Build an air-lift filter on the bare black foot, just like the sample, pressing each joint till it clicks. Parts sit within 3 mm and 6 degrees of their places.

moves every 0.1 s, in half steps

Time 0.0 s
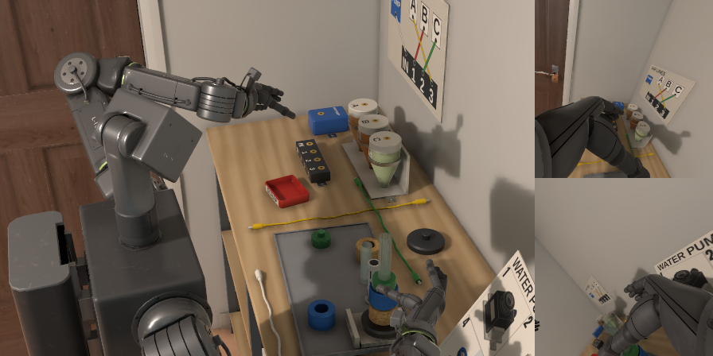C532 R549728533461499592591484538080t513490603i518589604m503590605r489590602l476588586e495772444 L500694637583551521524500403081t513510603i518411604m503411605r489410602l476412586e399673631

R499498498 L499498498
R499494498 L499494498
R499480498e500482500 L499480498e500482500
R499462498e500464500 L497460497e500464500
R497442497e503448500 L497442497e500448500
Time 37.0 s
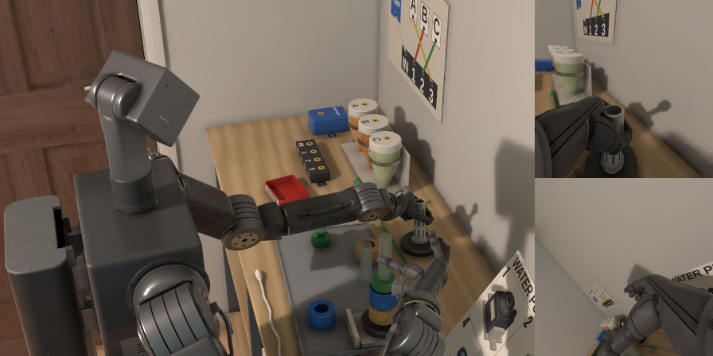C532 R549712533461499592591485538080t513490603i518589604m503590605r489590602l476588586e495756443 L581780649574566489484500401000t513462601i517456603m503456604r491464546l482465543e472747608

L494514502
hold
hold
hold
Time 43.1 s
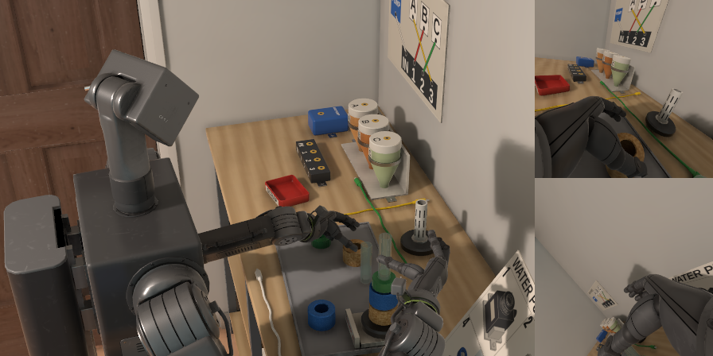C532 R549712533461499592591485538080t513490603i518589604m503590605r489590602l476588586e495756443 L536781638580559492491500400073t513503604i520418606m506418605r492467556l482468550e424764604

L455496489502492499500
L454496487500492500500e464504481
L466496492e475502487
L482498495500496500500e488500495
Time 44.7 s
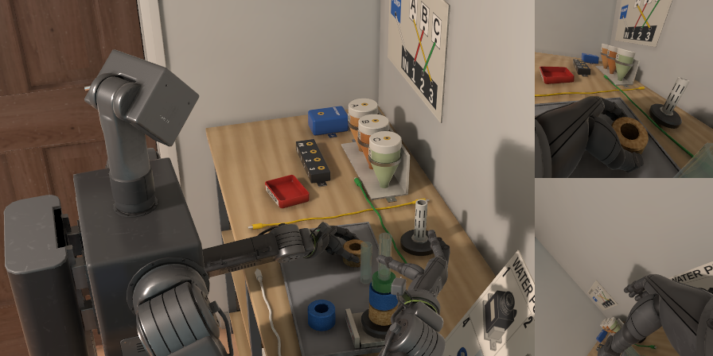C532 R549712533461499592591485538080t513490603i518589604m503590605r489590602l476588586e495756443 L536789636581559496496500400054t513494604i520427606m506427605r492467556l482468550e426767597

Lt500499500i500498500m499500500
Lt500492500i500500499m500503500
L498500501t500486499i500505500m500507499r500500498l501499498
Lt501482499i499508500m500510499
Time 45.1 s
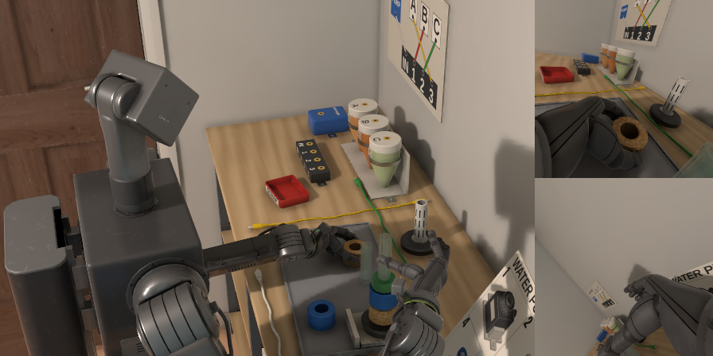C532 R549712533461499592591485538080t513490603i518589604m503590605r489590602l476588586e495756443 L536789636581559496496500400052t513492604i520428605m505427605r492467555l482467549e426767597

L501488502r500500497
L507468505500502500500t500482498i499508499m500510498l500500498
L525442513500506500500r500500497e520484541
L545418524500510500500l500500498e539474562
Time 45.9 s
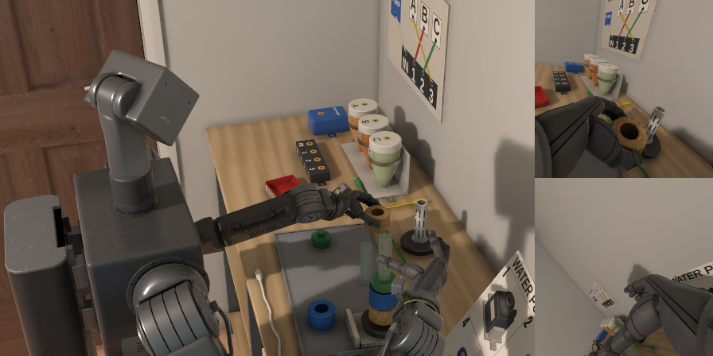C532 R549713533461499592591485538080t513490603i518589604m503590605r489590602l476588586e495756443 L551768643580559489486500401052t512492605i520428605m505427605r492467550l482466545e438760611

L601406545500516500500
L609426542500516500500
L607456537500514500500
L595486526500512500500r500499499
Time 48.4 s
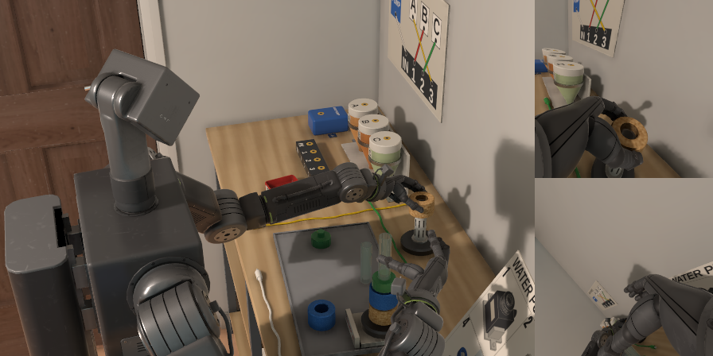C532 R549712533461499592591485538080t513490603i518589604m503590605r489590602l476588586e495756443 L576769651579558478475498403052t513492605i520428605m505428605r492464547l482465543e463748615

L499582498e511512479
L497582497e514508480
L496572498e515504481
L497558497t500487498i500506500m500507499e515502484
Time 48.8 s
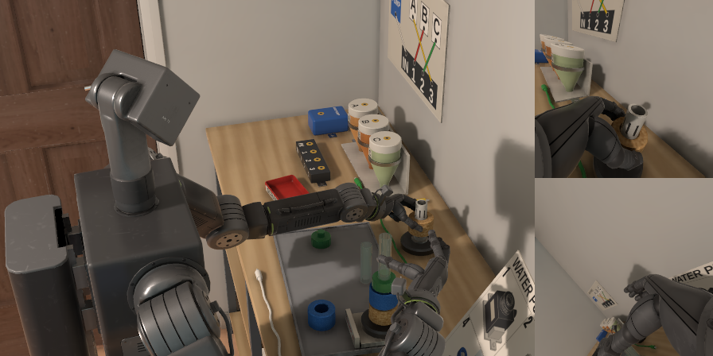C532 R549712533461499592591485538080t513490603i518589604m503590605r489590602l476588586e495756443 L576782650579558478475498403052t513492605i520428605m505428605r492464547l482465543e464750612

L497538497t500496500i500502500m500503500
L499520498t500501500i500499500m500499500
L497508500t500501500i500498500
Lt500501500i500498500m500498500
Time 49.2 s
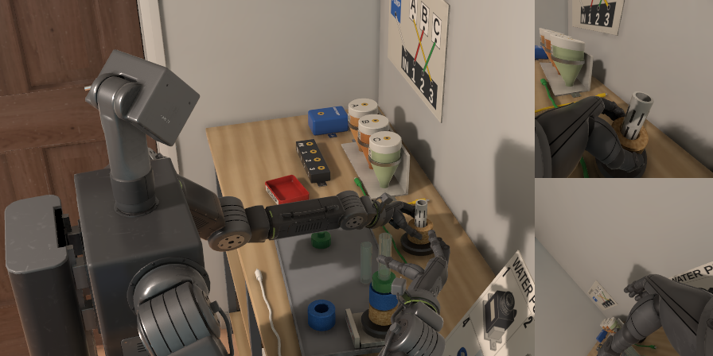C532 R549712533461499592591485538080t513490603i518589604m503590605r489590602l476588586e495756443 L576786650579558478475498403055t513494605i520427605m505426605r492464547l482465543e465750611

Lt500502500i500497500m500497500
Lt500505500i500495500m500495500r500501501l500500501
L499498498t500505500i500496500m500497500r500502503l500500502
Lr500501505l500501503
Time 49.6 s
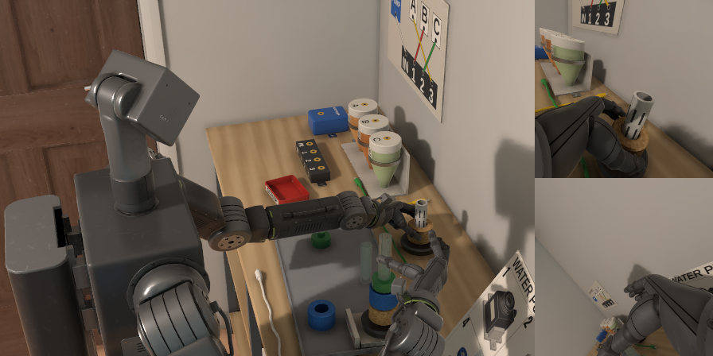C532 R549713533461499592591485538080t513490603i518589604m503590605r489590602l476588586e495756443 L576786651579558478475498403064t513499605i520422605m505422605r492466549l482465544e465750611

Lr500501504l501502505
Ll500501503
Lr500500502l500500502
L497496497r500500502l500500501
Ll500500501
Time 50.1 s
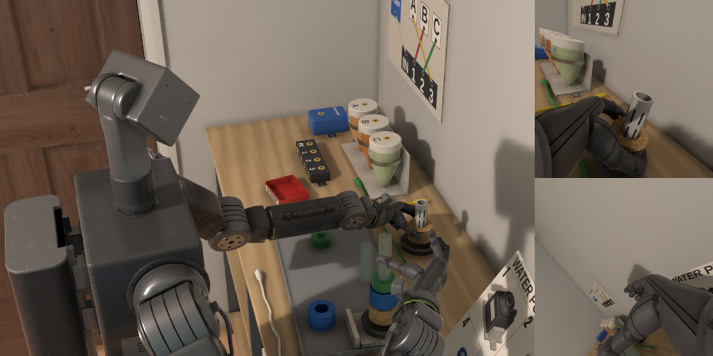C532 R549712533461499592591485538080t513490603i518589604m503590605r489590602l476588586e495756443 L576786650579558478475498403065t513500605i520422605m505422605r492466553l482467548e465750611

Lr500500502
Lr500500502l501501502
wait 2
L476486506t500504500i500496500m500496500
L451476511
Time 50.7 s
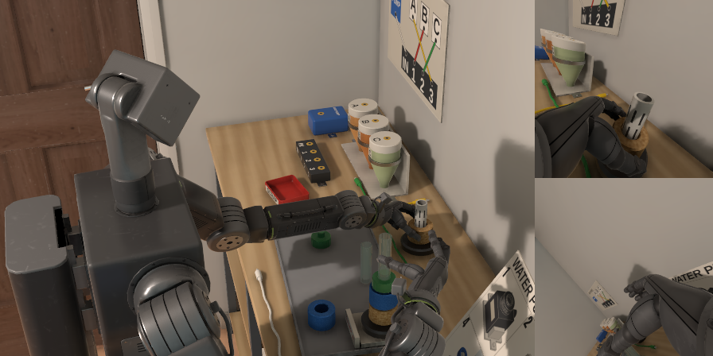C532 R549713533461499592591485538080t513490603i518589604m503590605r489590602l476588586e495756443 L575785650579558478475498403067t513501605i520421605m505421605r492466556l482468550e464750611

L430470508500502500500
L416470499502506499500
L404474478502512499500
L391480458502516499500e372510533
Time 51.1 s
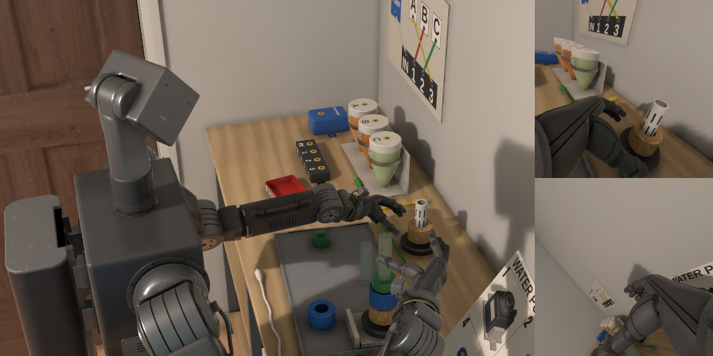C532 R549712533461499592591485538080t513490603i518589604m503590605r489590602l476588586e495756443 L561781650578558476472498404073t513504605i520418605m505418605r492466556l482468550e450754616

L384484437500520500500
L382486423500520500500
L386486413500520500500
L391488407500520500500
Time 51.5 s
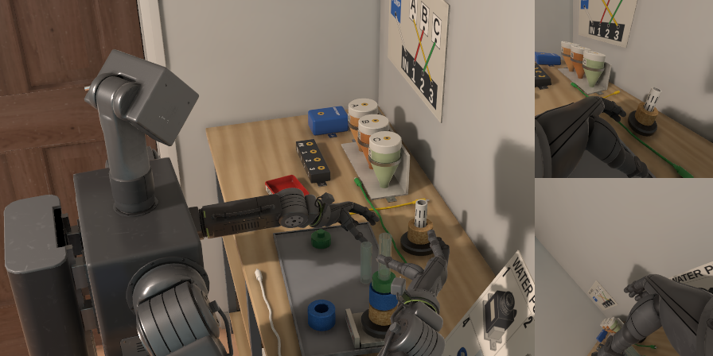C532 R549712533461499592591485538080t513490603i518589604m503590605r489590602l476588586e495756443 L542778639575558469463499407073t513504605i520418605m505418605r492466556l482468550e428755619

L394490401500520500500
L400490396500518500500e392488483
L405492392500518500500
L409494388502518499500
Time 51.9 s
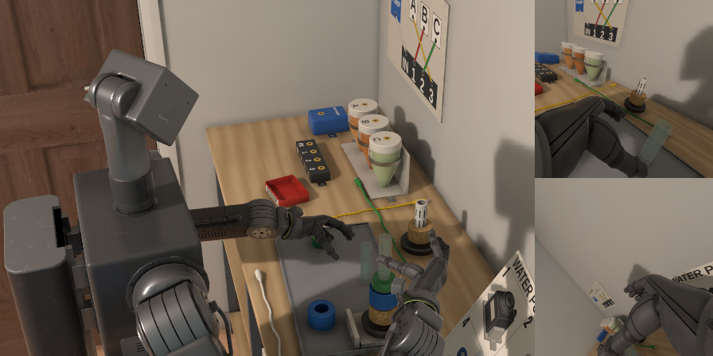C532 R549712533461499592591485538080t513490603i518589604m503590605r489590602l476588586e495756443 L527777623572559463454499411073t513504605i520418605m505418605r492466556l482468550e411754616

L415498383502518499500
L420500379500516500500
L427506375499516498500
L434510374499514498500
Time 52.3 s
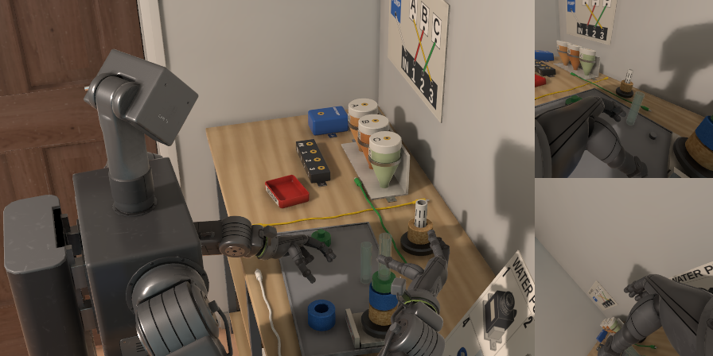C532 R549712533461499592591485538080t513490603i518589604m503590605r489590602l476588586e495756444 L514778604569559457447500415073t513504605i520418605m505418605r492466556l482468550e397754607

L447514382499514498500e449506433
L458514398500510500500e461506441
L475512432500508500500e477502462
L485506462e488500481
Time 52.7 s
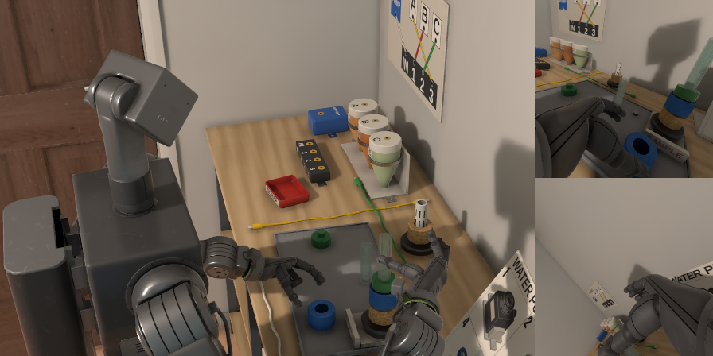C532 R549712533461499592591485538080t513490603i518589604m503590605r489590602l476588586e495756444 L508780589566559454443500418073t513504605i520418605m505418605r492466556l482468550e390755597

hold
hold
hold
hold
hold
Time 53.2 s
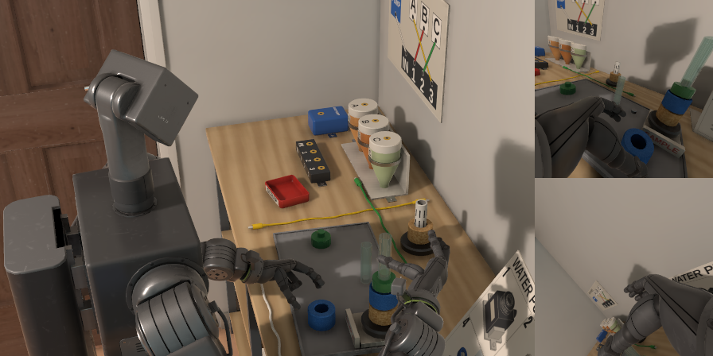C532 R549712533461499592591485538080t513490603i518589604m503590605r489590602l476588586e495756444 L507780588566559453442500419073t513504605i520418605m505418605r492466556l482468550e390755596

hold
L498502501
hold
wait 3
L513520491
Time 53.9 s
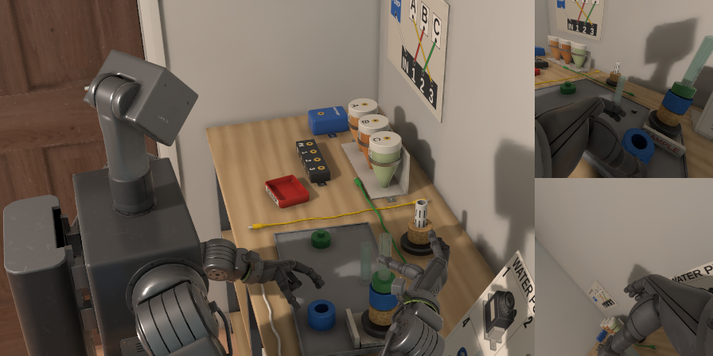C532 R549712533461499592591485538080t513490603i518589604m503590605r489590602l476588586e495756444 L507780588566559453442500419073t513504605i520418605m505418605r492466556l482468550e390755596

L528538481
L537548475
L534546475t500497500i500503500m500503500
L522532483t500492500i500509500m500509500
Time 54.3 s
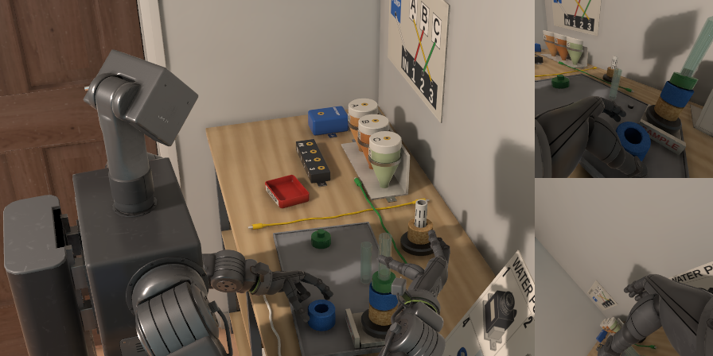C532 R549713533461499592591485538080t513490603i518589604m503590605r489590602l476588586e495756444 L512787585566559453442500419072t513503605i520419605m505419605r492466556l482468550e394759592

L509518489t500488500i500512500m500512500
Lt500492500i500502500m500507500
Li500502500m500502500r500500499l500500499
Lt500491500i500503500m500504499r500500498l500500498
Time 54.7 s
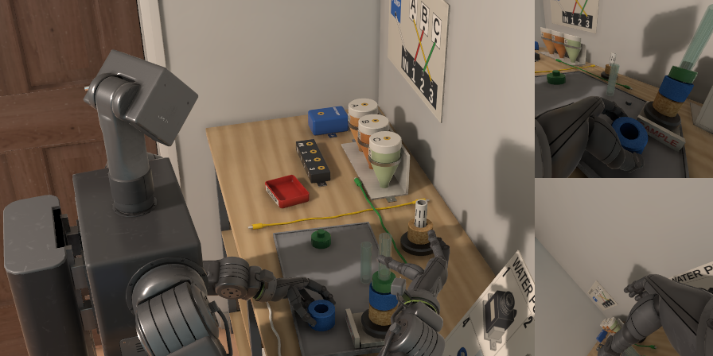C532 R549712533461499592591485538080t513490603i518589604m503590605r489590602l476588586e495756444 L514789584566559453442500419055t513494605i520428605m505427605r492466555l482467550e396760590

Lt500485499i499508500m500507499r500500497
Lm500508499l501500498
Lt500483499i499509500m499511499r500500498l501500498
L498484501r500500498
L501458504r500500498l500500498
L508426515t501483498r500500498l500500498
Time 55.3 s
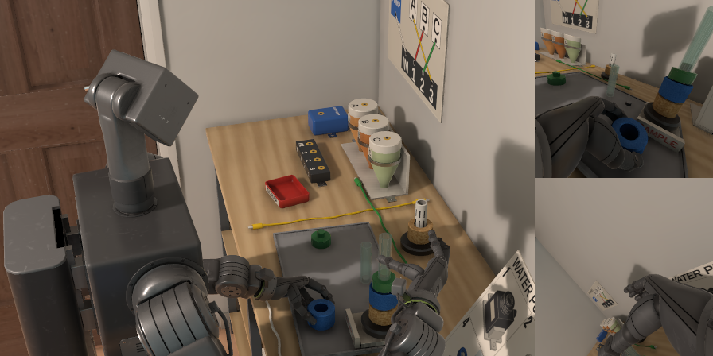C532 R549713533461499592591485538080t513490603i518589604m503590605r489590602l476588586e495756444 L514787584566559453442500419052t512494605i519430606m505428605r492466551l483467547e396760591

L519400534499498498500e526492563
L536392556t501482498r500500498l500500498e547490584
L552394574500498497500e568488595
L567406588500496497500e582484596
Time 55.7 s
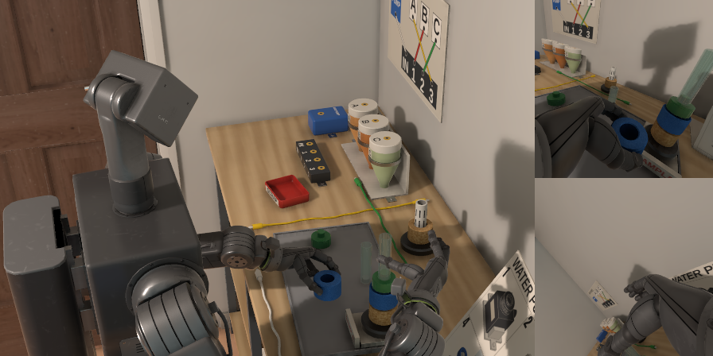C532 R549712533461499592591485538080t513490603i518589604m503590605r489590602l476588586e495756444 L519772591567558453443500418052t512494605i519430606m505428605r492466549l482467544e402759602

L575418594r499499499l500499499
L584430599500494500500
L589440601500492500500
L594448604500492500500
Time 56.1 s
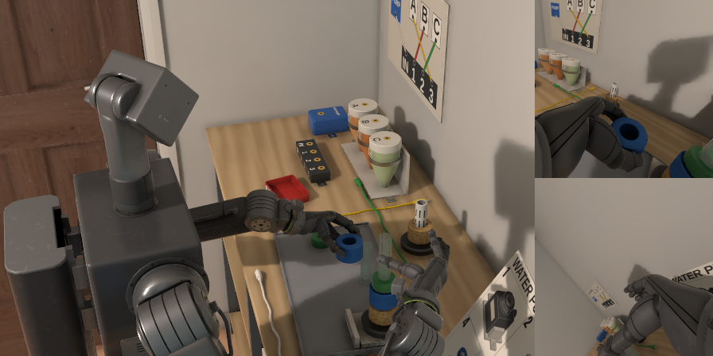C532 R549712533461499592591485538080t513490603i518589604m503590605r489590602l476588586e495756443 L532760606568558455445500417052t512494605i519430606m505428605r491466548l482466544e417756616

L597458604502490499500r500499499l500499499
L598466605502490499500
L600476604503488500500e603472529
L601486603501488502500
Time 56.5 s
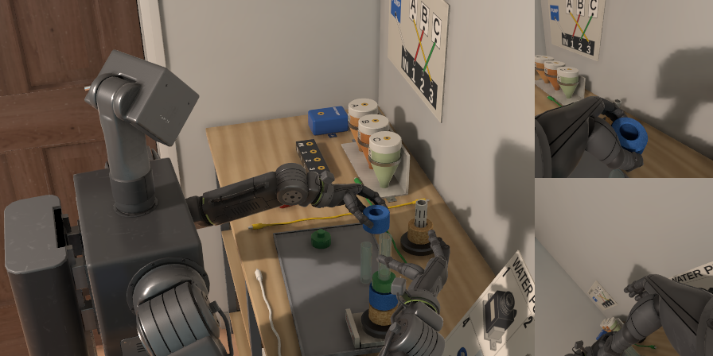C532 R549712533461499592591485538080t513490603i518589604m503590605r489590602l476588586e495756443 L546755621570558458448500414052t512494605i519430606m505428605r492465547l482466543e433752622

L601494603501488502500
L601504603501486502500
L600514601503486500500
L591522591504486502500
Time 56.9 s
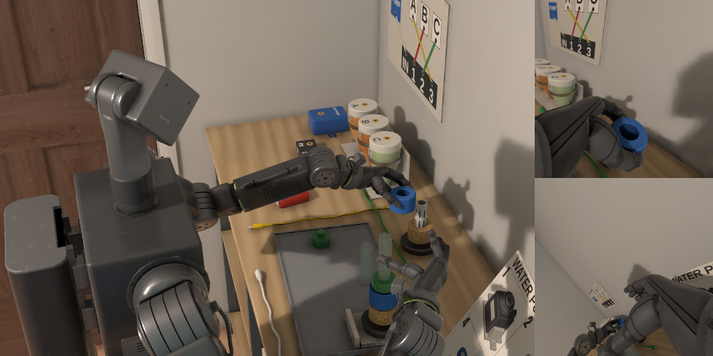C532 R549712533461499592591485538080t513490603i518589604m503590605r489590602l476588586e495756443 L565755640572559463454499411052t512494605i519430606m505428605r492465547l482465543e449747624

L576524574503488503500
L552520553501490502500
L528514529
hold
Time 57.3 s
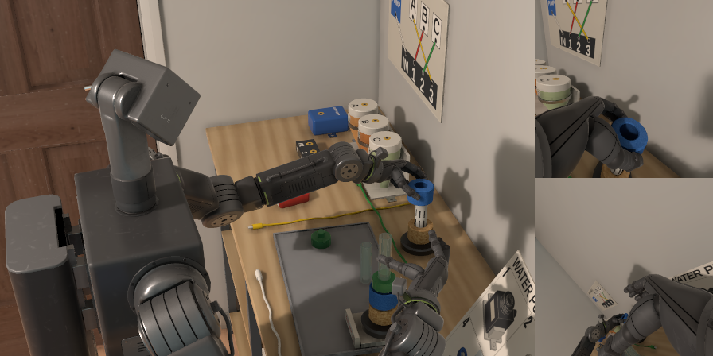C532 R549713533461499592591485538080t513490603i518589604m503590605r489590602l476588586e495756443 L575758651573560467459499409052t512494605i519430606m505428605r492465547l482465543e461743622

hold
L499500498503498500500
hold
hold
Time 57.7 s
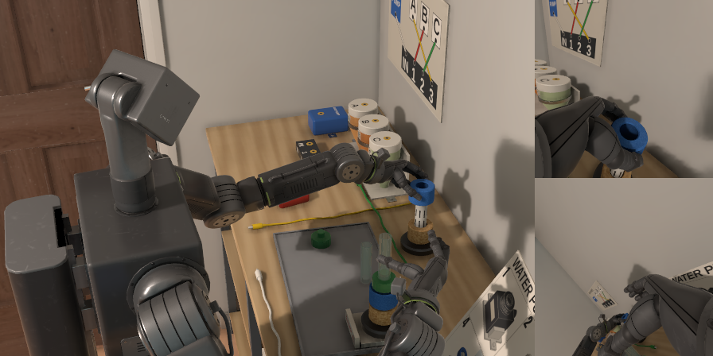C532 R549712533461499592591485538080t513490603i518589604m503590605r489590602l476588586e495756443 L576759651573560468460500408052t512494605i519430606m505428605r492465547l482465543e462743622

hold
L497500497
L497502497499500498500
L497504497497500497500
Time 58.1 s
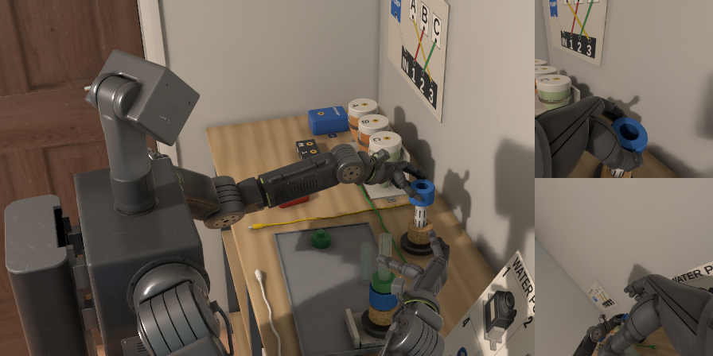C532 R549712533461499592591485538080t513490603i518589604m503590605r489590602l476588586e495756443 L576759651574560468460500408052t512494605i519430606m505428605r492465547l482465543e462743622

L499506498
L499508498497500497500
L499510498
L497510497
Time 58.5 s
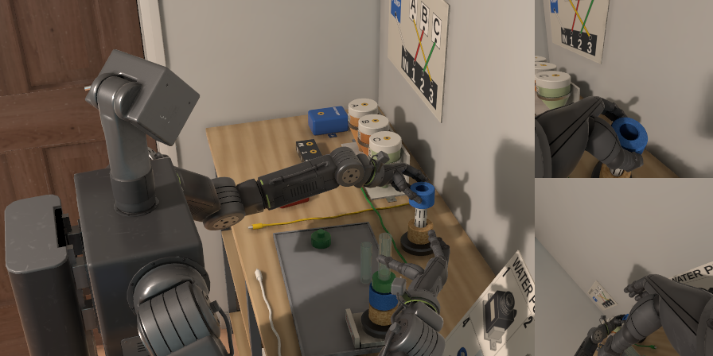C532 R549712533461499592591485538080t513490603i518589604m503590605r489590602l476588586e495756443 L576761651574558467460499408052t512494605i519430606m505428605r492465547l482465543e462743621

L497508497
hold
hold
hold
hold
